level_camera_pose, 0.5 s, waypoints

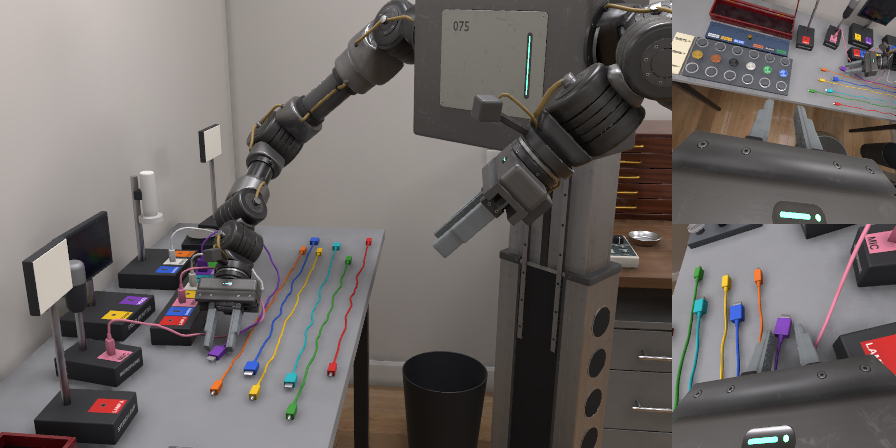R -216 607 1204, -10 62 -78, -99 0 13, 30. L 121 278 801, -70 70 12, 17 0 99, 30. Base. Camera 625, 0 31 95, 100 2 0
R446652551490562422401500513030 L530569450430570512517500599030 B500500500

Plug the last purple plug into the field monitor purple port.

R446652551489558419401500513030
